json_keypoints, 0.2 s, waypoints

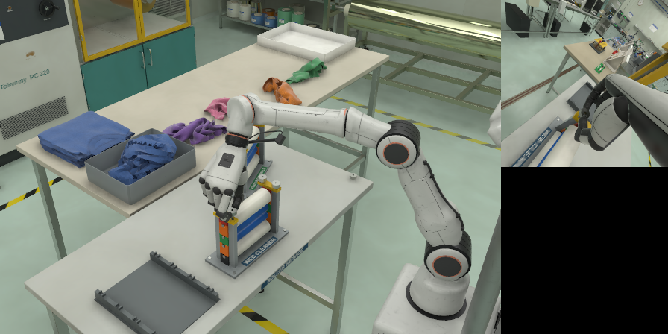R 603 257 200, 1 1 -100, -12 99 1, 10, tips 24 44 154, 25 86 156, 9 64 89, -15 61 79, -31 60 72. Base. Camera -46 1205 1103, 44 -71 -54, -85 -53 0
{"arm": {"points": [602.6, 255.5, 320.2, 605.1, 242.0, 200.0, 601.6, 271.5, 200.3], "thumb": [24.0, 44.0, 154.4], "index": [25.4, 86.3, 156.4], "middle": [8.8, 63.8, 89.4], "ring": [-14.7, 61.1, 79.2], "little": [-31.2, 59.8, 71.9]}, "base": [0.0, 0.0, 0.000]}

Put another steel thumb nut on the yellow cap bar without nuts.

{"arm": {"points": [602.6, 254.6, 315.4, 604.5, 245.9, 195.3, 602.2, 265.7, 195.5], "thumb": [24.7, 49.2, 152.5], "index": [26.3, 80.6, 154.2], "middle": [8.8, 63.9, 89.4], "ring": [-15.1, 61.6, 78.9], "little": [-30.1, 59.0, 72.7]}, "base": [0.2, 0.0, -0.001]}
